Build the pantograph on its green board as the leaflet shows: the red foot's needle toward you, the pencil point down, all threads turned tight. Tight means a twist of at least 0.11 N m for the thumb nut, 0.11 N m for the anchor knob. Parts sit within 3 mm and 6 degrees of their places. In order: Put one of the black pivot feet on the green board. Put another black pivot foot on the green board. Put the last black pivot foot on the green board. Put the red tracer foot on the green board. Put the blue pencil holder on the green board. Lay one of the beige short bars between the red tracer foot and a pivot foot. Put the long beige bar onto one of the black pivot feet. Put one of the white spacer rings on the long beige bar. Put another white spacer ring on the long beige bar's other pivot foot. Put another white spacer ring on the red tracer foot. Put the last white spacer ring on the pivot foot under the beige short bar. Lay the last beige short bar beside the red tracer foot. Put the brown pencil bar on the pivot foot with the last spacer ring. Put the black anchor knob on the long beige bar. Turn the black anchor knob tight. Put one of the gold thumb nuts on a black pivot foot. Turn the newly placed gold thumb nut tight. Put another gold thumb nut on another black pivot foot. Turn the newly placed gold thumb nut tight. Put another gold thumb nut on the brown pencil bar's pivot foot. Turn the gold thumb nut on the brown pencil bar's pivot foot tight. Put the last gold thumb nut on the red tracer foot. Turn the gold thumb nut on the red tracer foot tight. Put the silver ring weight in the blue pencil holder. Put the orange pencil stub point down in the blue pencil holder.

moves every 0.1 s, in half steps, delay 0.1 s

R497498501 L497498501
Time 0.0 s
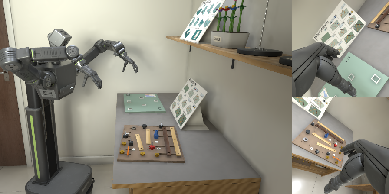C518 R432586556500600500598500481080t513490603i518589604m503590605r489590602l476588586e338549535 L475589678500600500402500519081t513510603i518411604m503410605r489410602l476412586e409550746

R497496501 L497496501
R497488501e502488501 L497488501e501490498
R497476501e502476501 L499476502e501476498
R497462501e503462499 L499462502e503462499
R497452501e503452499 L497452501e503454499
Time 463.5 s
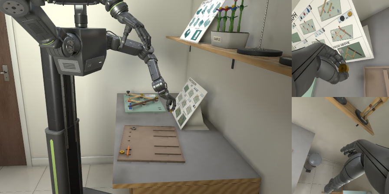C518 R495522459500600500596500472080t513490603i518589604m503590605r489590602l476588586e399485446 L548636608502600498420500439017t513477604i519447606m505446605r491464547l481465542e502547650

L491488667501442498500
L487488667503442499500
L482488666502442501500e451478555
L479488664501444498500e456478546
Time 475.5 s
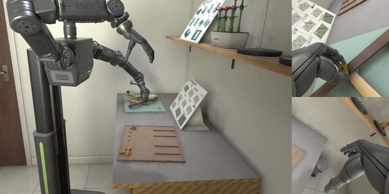C518 R498536475500600500600500490080t513490603i518589604m503590605r489590602l476588586e407499444 L504651700499600497433501574016t513477604i521448605m505447605r491464547l481465542e450565678

Lt501490497i499504499m500505498
L497498498501494498500t500496499i500501499m500502499
L498496499504464498500t500501500i500499500m500499500
L498494499505430499500t500501500i500499500m500499500
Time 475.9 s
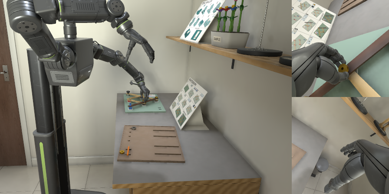C518 R498536475500600500600500490080t513490603i518589604m503590605r489590602l476588586e407499444 L504651700499600497431501573018t513477604i521448605m505446605r491464547l481465542e449564678

L494496499506394501500t500502500i500498500m500498500
L487498499504380505500t500502500i500498500m500498500
L487498499501400503500t500505500i500494500m500494500r500501501l500500501
L494498499500432500500t500503500i499493500m500494499r500500503l501502502
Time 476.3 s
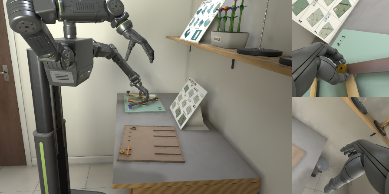C518 R498536475500600500600500490080t513490603i518589604m503590605r489590602l476588586e407499444 L502651701498600500402498519023t512480604i521445605m505442606r491464547l481465542e437553685

L498498499502456501500r500500504l500501503
L500500500502466501500t500501500m500499500r500501503l501501505
L500498500501468498500r501502504
L500496500501468498500l501501503
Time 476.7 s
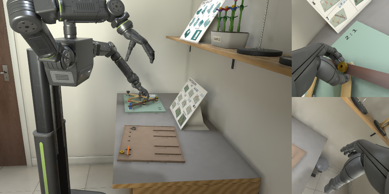C518 R498536475500600500600500490080t513490603i518589604m503590605r489590602l476588586e407499444 L502651701497600500401497490032t512482604i520439605m505437605r491465551l482467547e435550687

Re500500500 L498496499501468498500m501501500r500501503l500501502e503492499
L497498498502468501500
L496502500502456501500r500500502l500500501
L503498499501424498500e499510497
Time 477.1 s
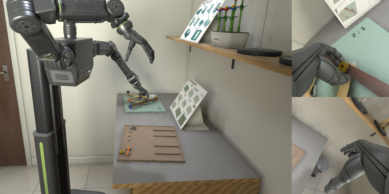C518 R498536475500600500600500490080t513490603i518589604m503590605r489590602l476588586e407499444 L502651701498600500406498466032t512483604i520438605m506438605r492467555l482468549e436548686

L507494497500388496500e511520493
L503496495502366497500
L500498496501360498500
L500500496500358500500
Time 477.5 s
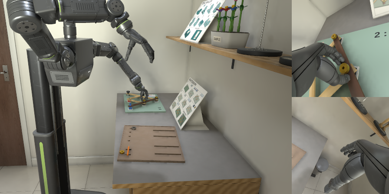C518 R498536475500600500600500490080t513490603i518589604m503590605r489590602l476588586e407499444 L503651701500600500454500411032t512483604i520438605m506438605r492466556l482467550e441552685

L499500497500360500500
L499500497502368501500
L500500500502390501500
L501498498502430501500
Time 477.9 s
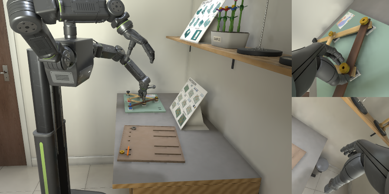C518 R498536475500600500600500490080t513490603i518589604m503590605r489590602l476588586e407499444 L503651701500600500525500403032t512483604i520438605m506438605r492466556l482467550e451556679

hold
hold
hold
hold
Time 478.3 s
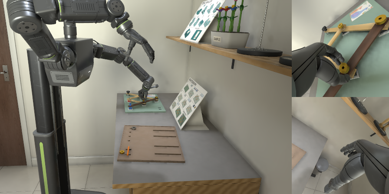C518 R498536475500600500600500490080t513490603i518589604m503590605r489590602l476588586e407499444 L504651700500600500545500411032t512483604i520438605m506438605r492466556l482467550e456558675

hold
hold
L499500502
hold
hold
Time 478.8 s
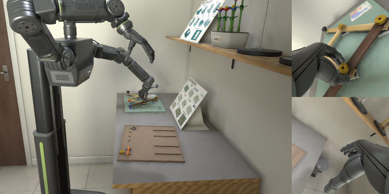C518 R498536475500600500600500490080t513490603i518589604m503590605r489590602l476588586e407499444 L504651701500600500545500411032t512483604i520438605m506438605r492466556l482467550e457559675

hold
Lt500497500i500503500m500504500
L497498501t500496500m500505500
Lt500496500i500504500m500505500
Lt500496500i500503500m500505500
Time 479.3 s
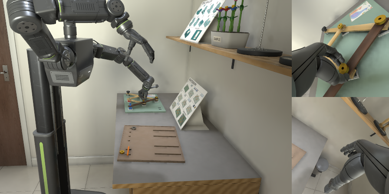C518 R498536475500600500600500490080t513490603i518589604m503590605r489590602l476588586e407499444 L504651701500600500545500411026t512480604i520441605m506442605r492466556l482467550e457559675

Lt500497500i500504500m500505500
L498498499500502500500t500496500m500505500
Lt500501500i500504500m500500499
L498498499500506500500m500500499
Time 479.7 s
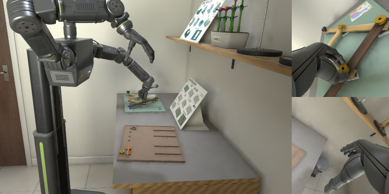C518 R498536475500600500600500490080t513490603i518589604m503590605r489590602l476588586e407499444 L504651701500600500544500410020t512478605i520445605m506446606r492466556l482467550e456559675

L498500499500528500500
L499500497500554500500t501492499i499500500m499504499r500500499
L497500498501580498500t501488497i499503499m499506498r500500497l500500498e459476529
L497498498499596497500t501490498l501500498
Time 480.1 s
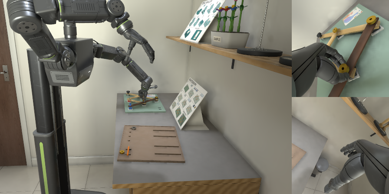C518 R498536475500600500600500490080t513490603i518589604m503590605r489590602l476588586e407499444 L504651701500600501518501402018t513477604i519445605m505447605r492466555l482467549e452556679

L497498498498604499500t500491497i500506498m500506498
L497500498500606500500t500490497r500500498l501499498
L497498498500606500500t499488497i499507498m500506498r500500498
L497498498500606500500t499486496m500507498r500500498l500500498
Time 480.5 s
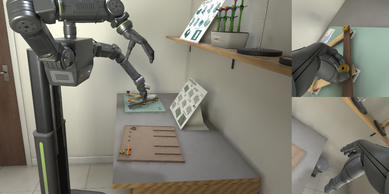C518 R498536475500600500600500490080t513490603i518589604m503590605r489590602l476588586e407499444 L504651701500600500462500407017t513477604i520446605m505448605r492466552l483467547e444553683

L497498498500608500500r500500498l500500498
L497498501501606498500r500500498
L497498501499600497500r500500498l500500498
L497498501498588499500
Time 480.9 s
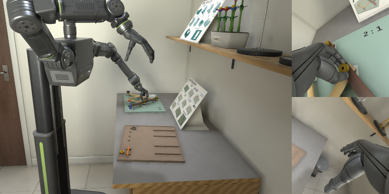C518 R498536475500600500600500490080t513490603i518589604m503590605r489590602l476588586e407499444 L504651701500600501410501456017t512476604i520446605m505448605r492466549l482467545e434551687

L497498501498558499500
L500498500500528500500m500507497r499499499l500499499
hold
hold
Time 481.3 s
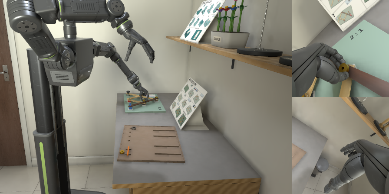C518 R498536475500600500600500490080t513490603i518589604m503590605r489590602l476588586e407499444 L504651701500600500402500481017t512476604i520446605m505448605r492466548l482466543e434551687

hold
Lt500490498i500505499m500505498r500499499l500499500
L497498501500494500500t500497499i500502499m500502499r500499500l500499500
L496496500500468500500t500501500i500499500m500499500r500501500l500501500
L496494500498434499500t500501500m500499500r500501500l500501500
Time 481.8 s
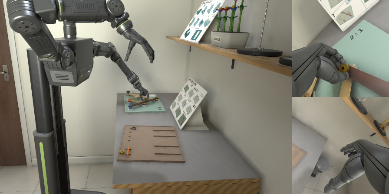C518 R498536475500600500600500490080t513490603i518589604m503590605r489590602l476588586e407499444 L504651701500600500402500480018t512477604i520446605m505447605r491465548l482465543e434551687

L497494498500402500500t500501500i500498500m500498500
L498496496500382500500t500502500i500497500m500498500
L499498495500372500500t500505500i500495500m500494500r500500501l501500501
L498498496500370500500m500494500r500500503
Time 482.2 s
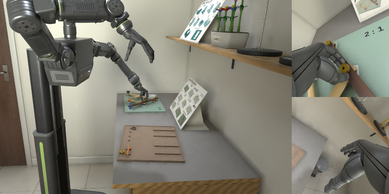C518 R498536475500600500600500490080t513490603i518589604m503590605r489590602l476588586e407499444 L504651701500600500425500434022t512479604i520444605m505445605r492466548l482466543e435551686

L499498497502368501500t501502500r500501503l501501504e576524466
L498500499501370503500r500500505l500501503
L501498498502376501500i500499500
L499500497500390500500l500500501
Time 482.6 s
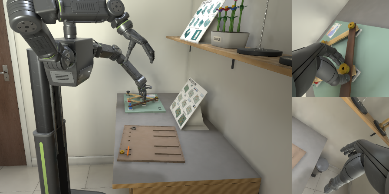C518 R498536475500600500600500490080t513490603i518589604m503590605r489590602l476588586e407499444 L504651701501600500496500400031t513483604i520440605m505439605r492467551l482467546e447555681

L498500496500428500500r500500502l500500501
L497500498499464502500l500500501
L498498499r500500502l500500501
Ll500500501
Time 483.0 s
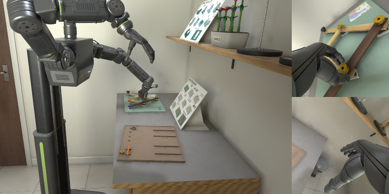C518 R498536475500600500600500490080t513490603i518589604m503590605r489590602l476588586e407499444 L504651701500600500545500411031t513482604i520439605m505439605r492467555l482467548e455560676

Ll501500501
Lt500498500i500502500m500503500l501500502
Lt500496500i500504500m500505500
L498498499501502498500t500496500m500505500l500500501
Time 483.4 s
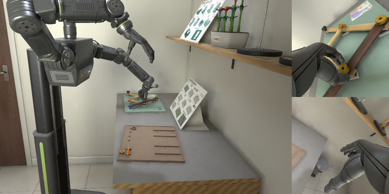C518 R498536475500600500600500490080t513490603i518589604m503590605r489590602l476588586e407499444 L504651701500600500545500411029t513482604i520440605m505440605r492466556l482467549e455560676

L497498501t500496500i500504500m500505500
Lt500496500i500504500m500505500
Li500504500m500505500
L498498499500502500500t500501500i500504500m500500499
Li500504500m500499499
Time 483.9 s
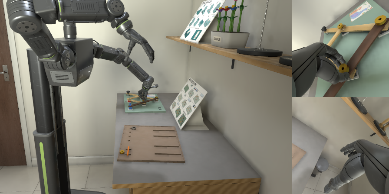C518 R498536475500600500600500490080t513490603i518589604m503590605r489590602l476588586e407499444 L504651701501600500545500411020t513478605i520445605m506446606r492466556l482467550e455560676

L498500499500506500500t500495499i500501500m500504499r500500499
L497500498500526500500t501488497i499502499m500507498r500500498l500500498
L497502498500554500500t501489498m500506499r500500497l501500498
L498500499500580500500t500490498i499504499m499506498e463476527
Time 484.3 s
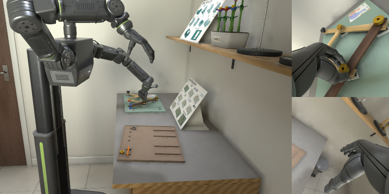C518 R498536475500600500600500490080t513490603i518589604m503590605r489590602l476588586e407499444 L504651701500600500540500408019t513478604i520446605m506447605r492466555l482467550e454559677

L498500499500596500500t500490498r500500498l501500498
L497500498500604500500t499488497i500506498m500506498r500500498
L497500498500606500500t499487496m500507497r500500498l500500498
L497500498500608500500t499486496i499507498r500500498l500500498
